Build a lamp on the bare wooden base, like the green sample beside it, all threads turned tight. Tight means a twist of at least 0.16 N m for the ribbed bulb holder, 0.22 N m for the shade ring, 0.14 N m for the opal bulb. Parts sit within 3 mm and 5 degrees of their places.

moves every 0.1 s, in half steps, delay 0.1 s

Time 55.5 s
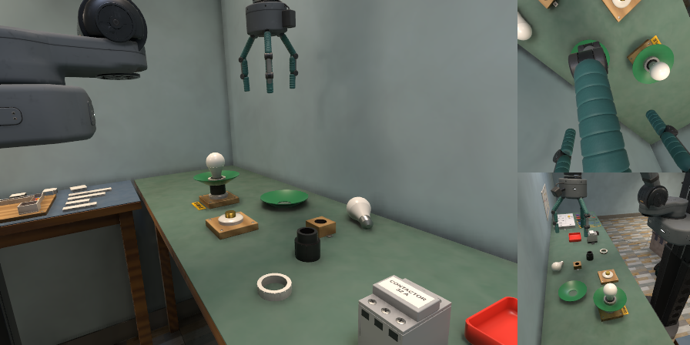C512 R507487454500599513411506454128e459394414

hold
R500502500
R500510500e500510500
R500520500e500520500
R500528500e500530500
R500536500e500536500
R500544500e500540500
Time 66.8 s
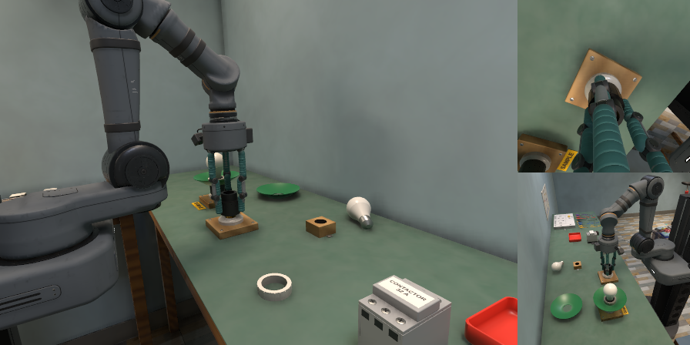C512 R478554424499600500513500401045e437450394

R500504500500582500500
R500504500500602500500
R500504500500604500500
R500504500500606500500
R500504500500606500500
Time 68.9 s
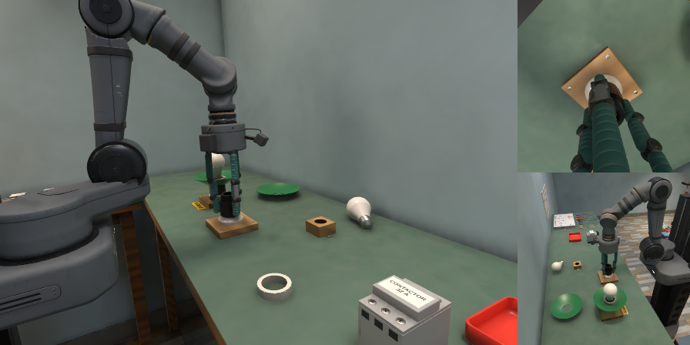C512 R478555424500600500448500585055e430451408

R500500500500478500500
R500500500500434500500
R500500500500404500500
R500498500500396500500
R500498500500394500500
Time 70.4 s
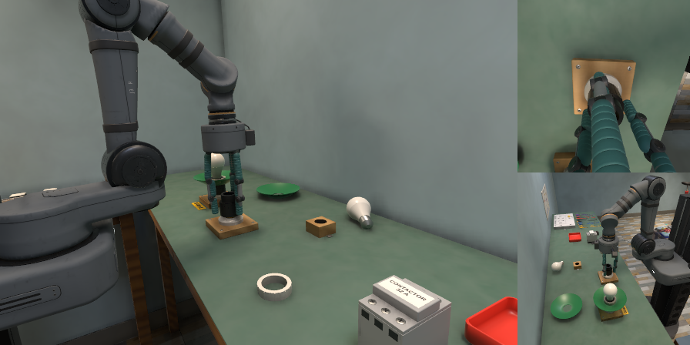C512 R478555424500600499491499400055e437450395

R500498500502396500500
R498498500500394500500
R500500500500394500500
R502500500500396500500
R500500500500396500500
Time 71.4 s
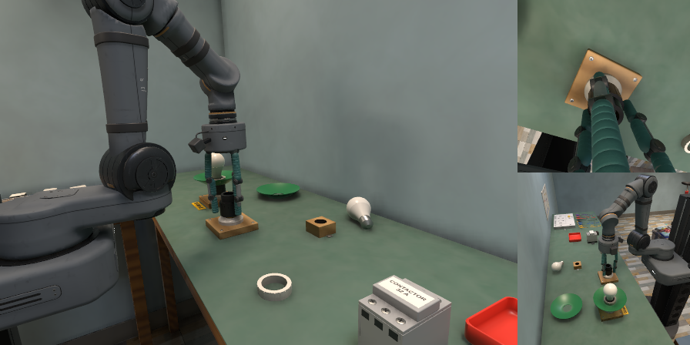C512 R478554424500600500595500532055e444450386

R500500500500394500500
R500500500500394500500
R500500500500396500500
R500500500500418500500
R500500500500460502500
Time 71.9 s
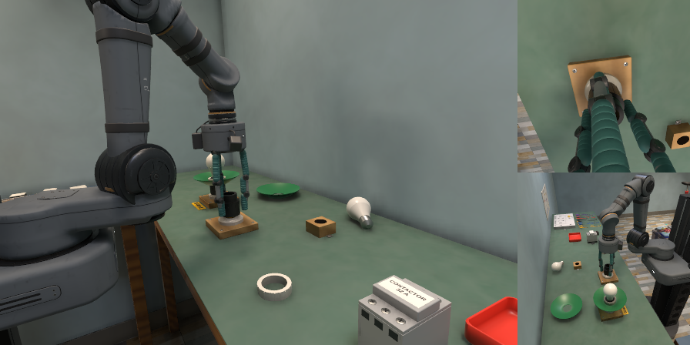C512 R478554424500600500527500596055e447451383

hold
hold
R500500500500502500485
hold
hold
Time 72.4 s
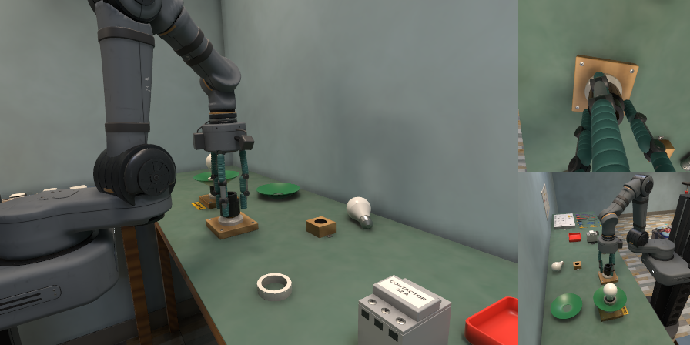C512 R478554424499600499517501598051e448451383

hold
hold
R500500500500500500492
R500500500500524500500
R500500500500568500504
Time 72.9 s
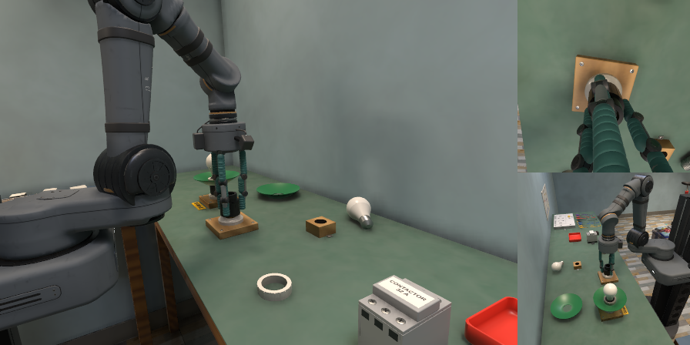C512 R478554424499600499520501598047e448451384

R500500500500600500500
R500500500500610500500
R500500500500610500500
R500500500500610500500
R500500500500608500500
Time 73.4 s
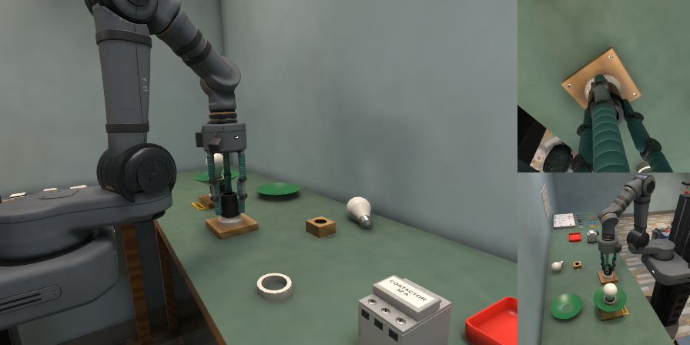C512 R478554424499600500591501542047e445450386

R500500500498610500500
R500500500498610500500
R500500500498610500500e480498522
R500500500498612500500
R500500500498610500500
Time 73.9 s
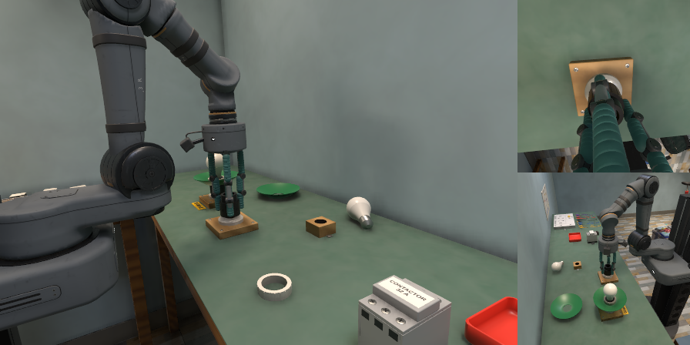C512 R478555424500600500582501443047e440450390

R500500500500610500500
R500500500500610500500
R500500500500610502500
R500500500500610502500
R500502500500612500500
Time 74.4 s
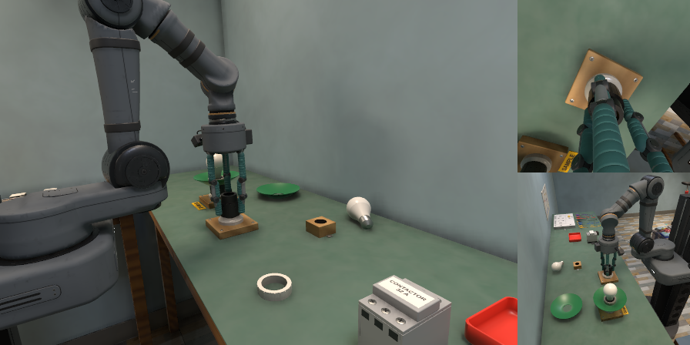C512 R478555424500600500492500400047e436450396

R500502500500610500500
R500502498500610502500
R500502498500612502500
R500502498500612500500
R500502500500610500500
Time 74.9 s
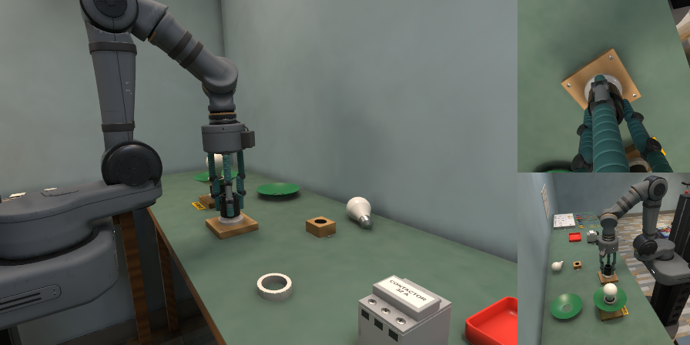C512 R478555424500600500410500457047e433450401

R500502500500610500500
R500502498500610500500
R500502498500610500500
R500502498500610500500
R500502498500612500500
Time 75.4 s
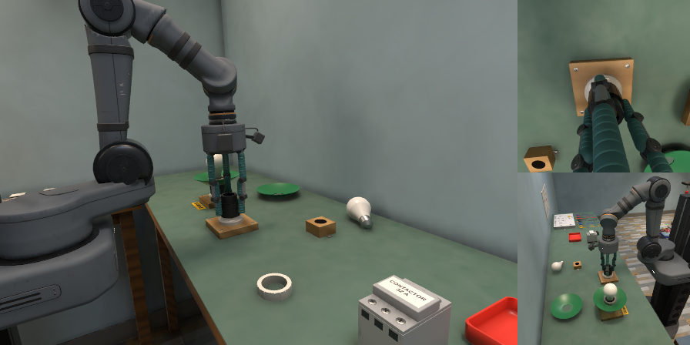C512 R478555424500600500417500556047e431450406

R500502498500612500500
R500502498500586500500
R500502498500542500500
hold
hold
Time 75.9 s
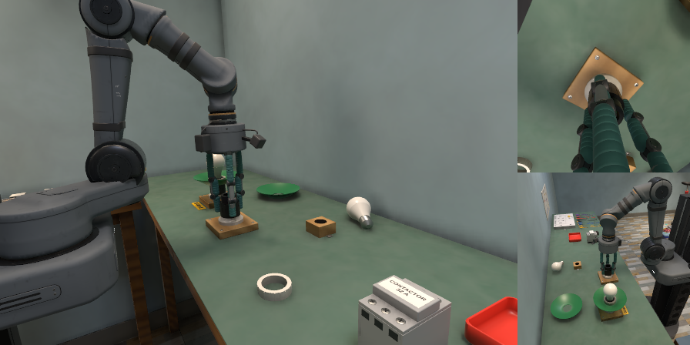C512 R478555424500600500474500597047e430451408

R500500498500498500510
R500500498500498500508
hold
hold
R500502502500492500500
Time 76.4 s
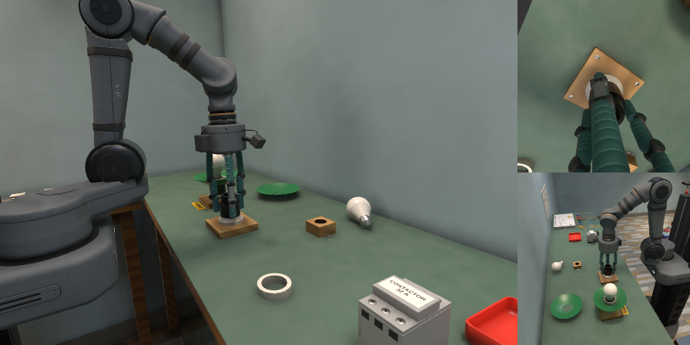C512 R478555424500600500473500596055e430451408

R500500502500454500500
R500500500500412500500
R500500500500394500500
R500500500500390500500
R500500500500390500500
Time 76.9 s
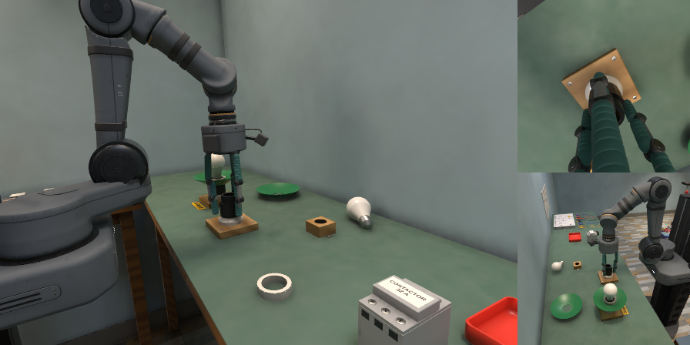C512 R478555424500600500421500561055e431450406

R500500500500390502500
R500500500500388502500
R502500500502388500500
R500500500502390500500
R500500500502390500500
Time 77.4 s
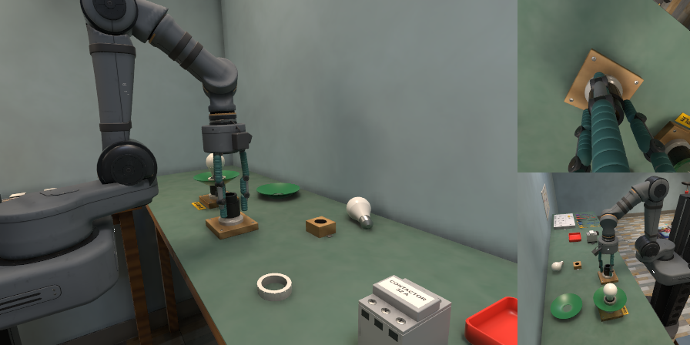C512 R478555424500600500408500462055e433450401

R500500500500390500500
R500500500500390500500e517500473
R500500500500390500500
R500500500501390502500
R500500500501390502500
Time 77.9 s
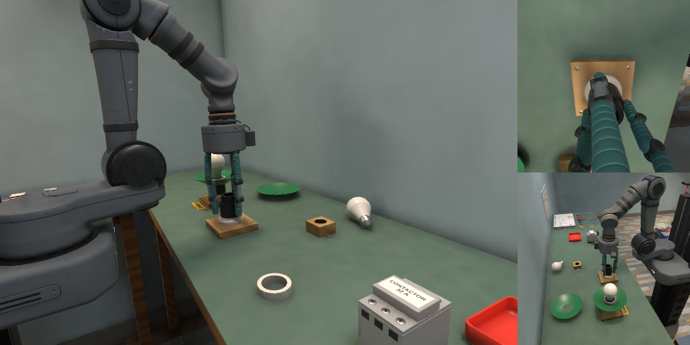C512 R478555424500600499487499401055e437450395

R500500500500390500500
R500500500500390500500
R500500500501392502500
R500500500501390502500
R500500500500390500500
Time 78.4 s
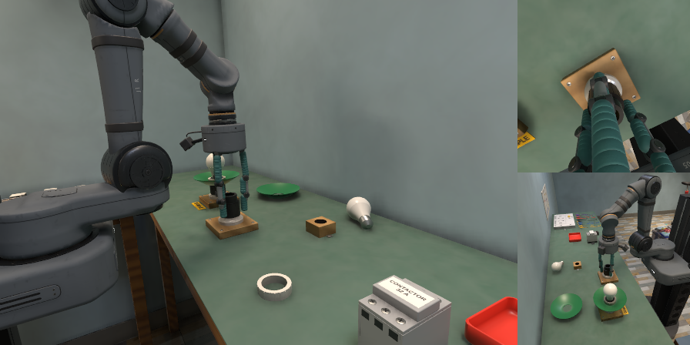C512 R478555424499600500579500438055e441450390

R500500500500390500500
R502500500502392500500
R502500500502390500500
R500500500500390500500
R500500500500390500500
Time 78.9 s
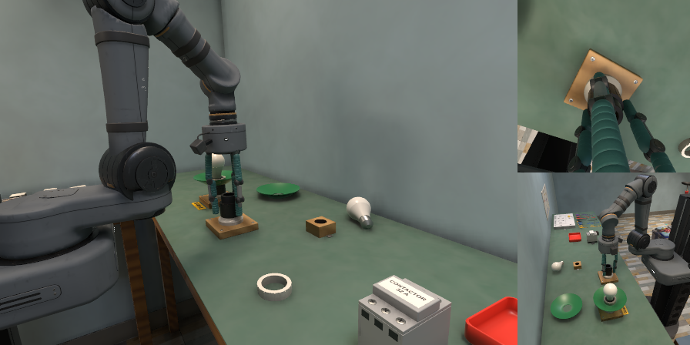C512 R478555424500600500593500537055e445450386

R500500500500390500500
R500500500500390500500
R500500500500398500500
R500500500500436500500
hold
